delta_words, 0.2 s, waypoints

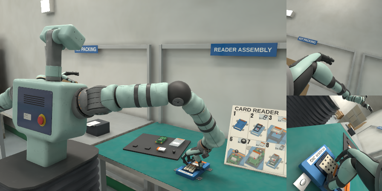R 219 545 1020, 4 100 8, -75 -3 66, 25, tips 13 13 91, 13 65 91, 5 37 53. L -429 192 1520, 97 23 11, 0 44 -90, 81, tips 13 10 103, 18 -89 104, 3 -89 105. Base. Camera 566, 0 20 98, 100 1 0

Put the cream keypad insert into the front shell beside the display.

R right 0 close 15t500503499i500498500m500501499 L right 0 B500500500
